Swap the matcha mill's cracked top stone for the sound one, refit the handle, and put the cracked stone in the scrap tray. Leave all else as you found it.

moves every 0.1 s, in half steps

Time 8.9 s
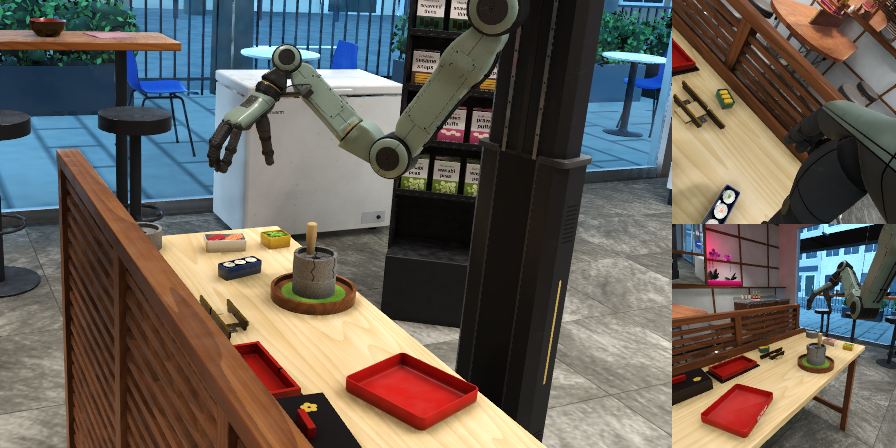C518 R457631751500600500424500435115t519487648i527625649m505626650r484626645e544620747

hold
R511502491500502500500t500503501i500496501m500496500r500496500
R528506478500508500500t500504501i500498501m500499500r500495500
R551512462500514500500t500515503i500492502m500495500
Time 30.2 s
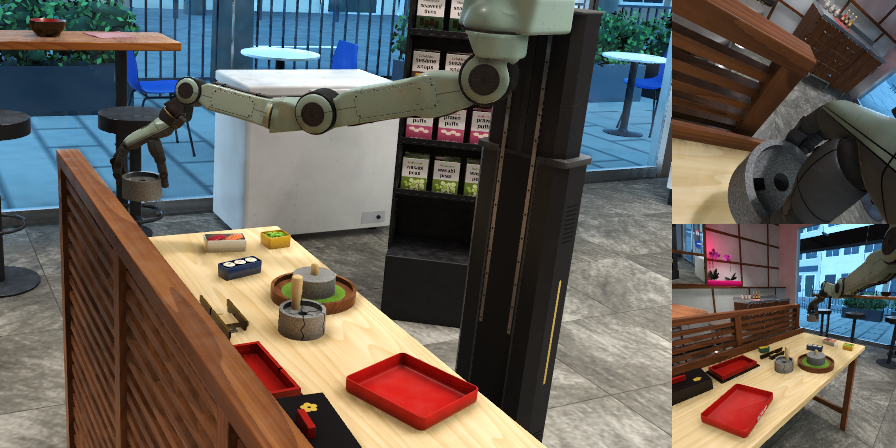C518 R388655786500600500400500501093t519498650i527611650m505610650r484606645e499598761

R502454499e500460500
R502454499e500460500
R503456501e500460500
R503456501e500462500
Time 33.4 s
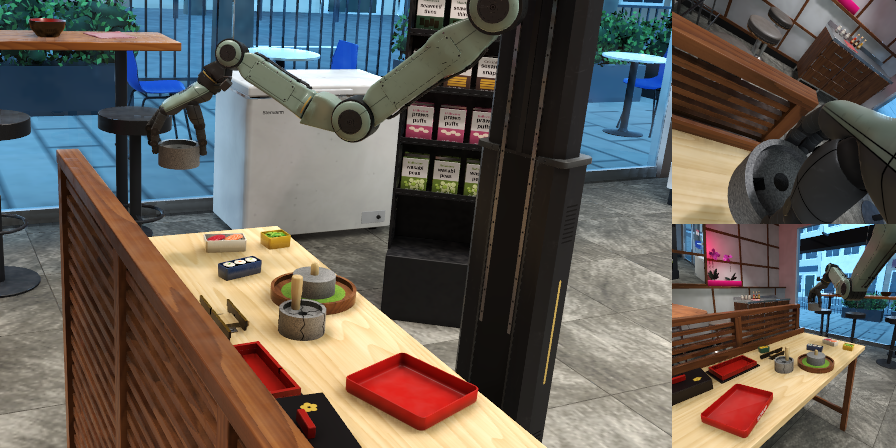C518 R416631770499600500400499490093t519498650i528611650m505610650r484606645e521601752

R590528444499488498500
R590528444499488498500
R590528446499488498500
R590530446499488498500
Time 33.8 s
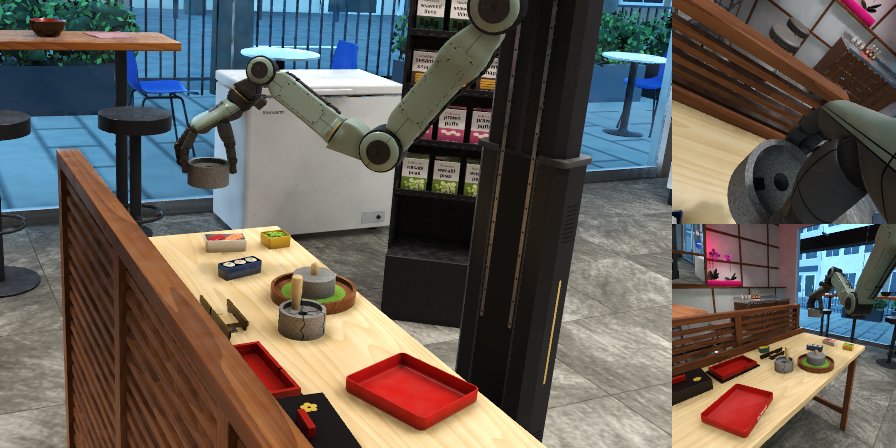C518 R436638758499600501402499482093t519498650i528611650m505610650r484606645e538616745

R590530446499488498500
R590530446499488498500
R590528446499488498500
R590530446499488498500
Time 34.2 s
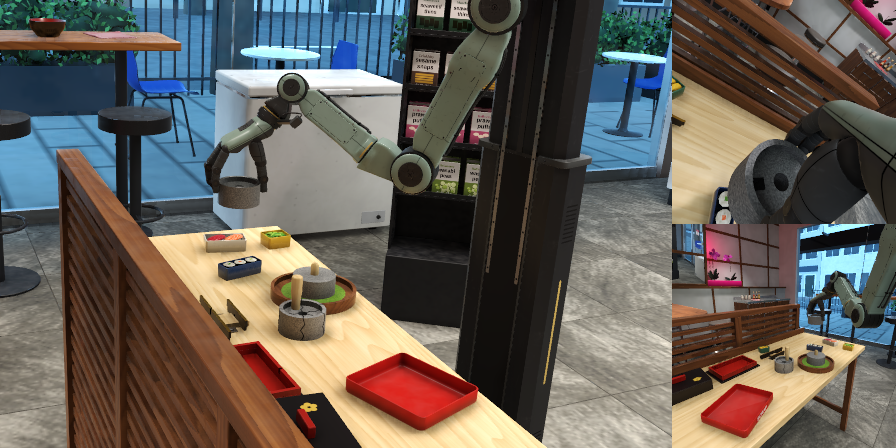C518 R456646747499600501404499473093t519498650i528611650m505610650r484606645e556626738

R590530446499488498500
R590530446499488498500
R590530446499490498500
R590530446499490498500
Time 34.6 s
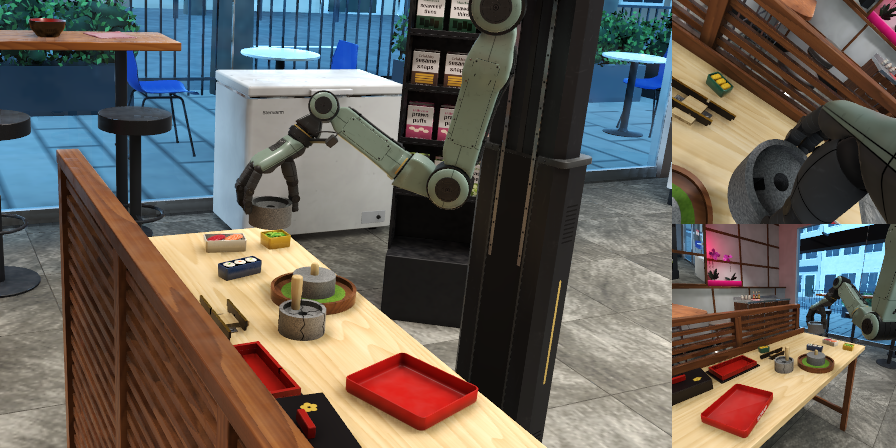C518 R473652736499600501406499466093t519498650i528611650m505610650r484606645e576631731

R588530447499488498500
R588530447499488498500
R585528450499488498500
R579526455497490499500
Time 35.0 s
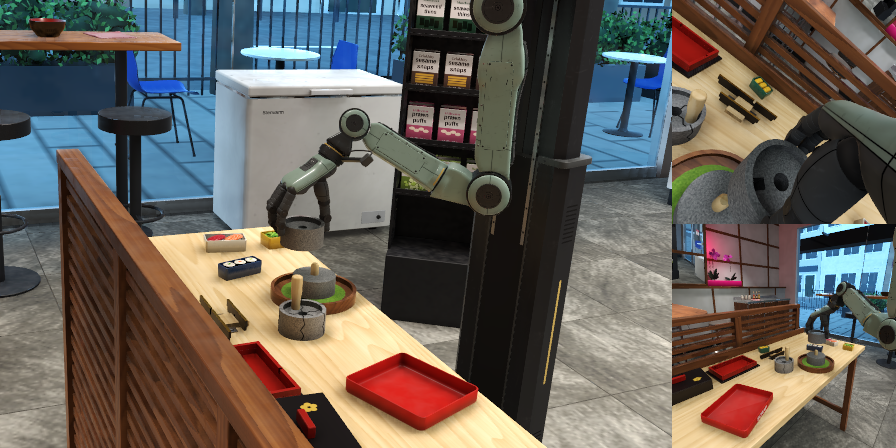C518 R493660725499600501409500458093t519498650i528611650m505610650r484606645e598632726

R557524466497494499500
R533520480499496498500
R512510493
hold
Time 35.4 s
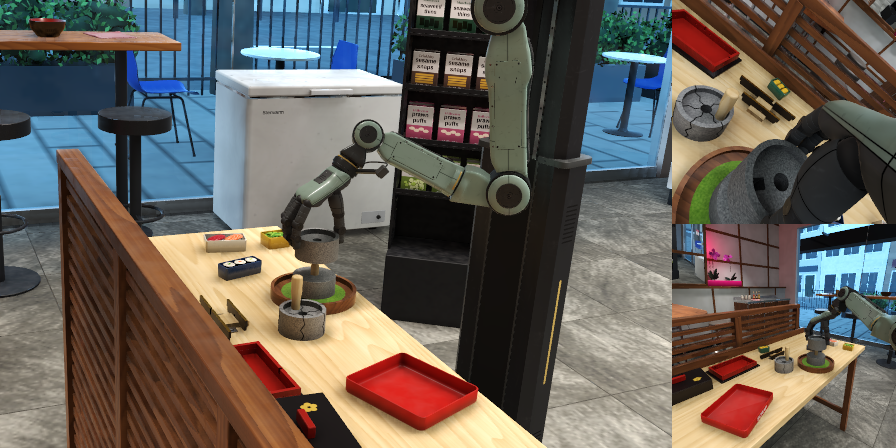C518 R502665720500600500411500455093t519498650i528611650m505610650r484606645e608631725

hold
hold
R500504500
R499516498
